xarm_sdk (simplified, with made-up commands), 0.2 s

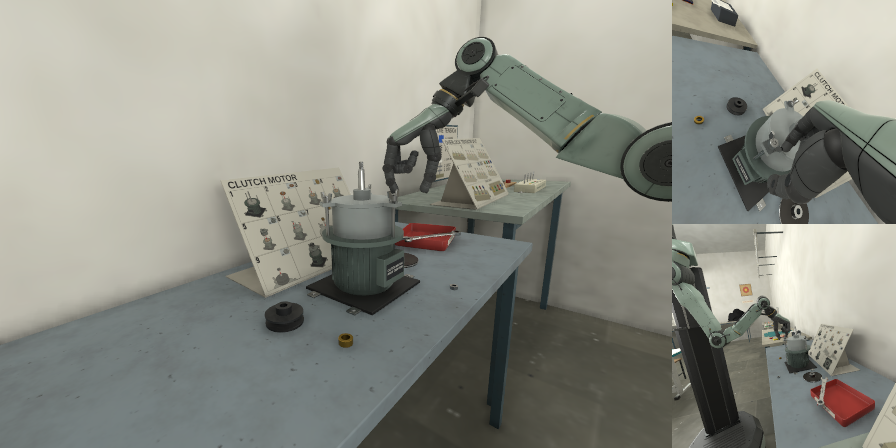R 238 508 250, 0 0 -100, -21 98 0, 25, tips 19 27 148, 19 89 150, 8 53 90, -14 49 79. Base. Camera -433 366 337, 88 42 -24, 42 -91 -4
arm.set_servo_cartesian([237.7, 508.3, 250.0, -180.0, 0.2, -167.6])
arm.set_gripper_position(183)
arm.move_thumb(19.4, 26.8, 148.4)
arm.move_index(19.2, 88.7, 150.3)
arm.move_middle(8.2, 52.8, 89.5)
arm.move_ring(-13.6, 48.6, 79.5)
base.move(0.0, 0.0, 0.0)

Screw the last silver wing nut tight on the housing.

arm.set_servo_cartesian([233.8, 496.0, 250.0, -179.8, 0.2, -167.6])
arm.set_gripper_position(171)
arm.move_thumb(19.5, 26.5, 148.3)
arm.move_index(19.8, 85.0, 149.9)
arm.move_middle(8.1, 52.9, 89.3)
arm.move_ring(-13.5, 48.7, 79.2)
base.move(0.1, 0.0, 0.0)
